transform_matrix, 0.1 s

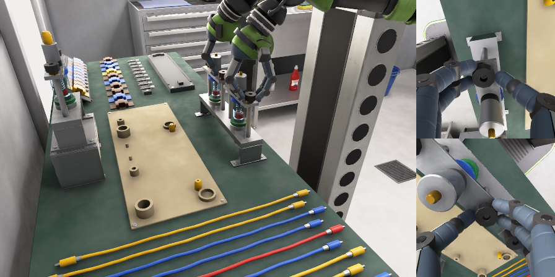R 273 -37 181, 0 -1 -100, -76 65 0, 21, tips 0 -20 144, 12 17 146, -12 20 147. L 278 128 183, 0 0 -100, 96 -27 0, 23, tips 0 20 144, 12 -19 147, -12 -20 147. Base. Camera 605 718 478, -30 -79 -53, -93 36 -2
right matrix: -0.646 -0.764 -0.002 0.273 -0.764 0.646 -0.007 -0.037 0.007 -0.003 -1.000 0.181; gripper: 0.021; thumb: 0.000 -0.020 0.144; index: 0.012 0.017 0.146; middle: -0.012 0.020 0.147
left matrix: 0.266 0.964 -0.002 0.278 0.964 -0.266 -0.003 0.128 -0.003 -0.001 -1.000 0.183; gripper: 0.023; thumb: 0.000 0.020 0.144; index: 0.012 -0.019 0.147; middle: -0.012 -0.020 0.147
base: 0.000 0.000 0.000

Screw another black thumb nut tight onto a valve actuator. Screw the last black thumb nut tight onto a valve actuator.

right matrix: -0.649 -0.761 -0.001 0.274 -0.761 0.649 -0.006 -0.036 0.006 -0.003 -1.000 0.182; gripper: 0.031; thumb: 0.000 -0.025 0.145; index: 0.012 0.024 0.146; middle: -0.012 0.024 0.146
left matrix: 0.267 0.964 -0.005 0.278 0.964 -0.267 -0.002 0.129 -0.003 -0.004 -1.000 0.182; gripper: 0.032; thumb: 0.000 0.025 0.145; index: 0.012 -0.024 0.146; middle: -0.012 -0.025 0.146
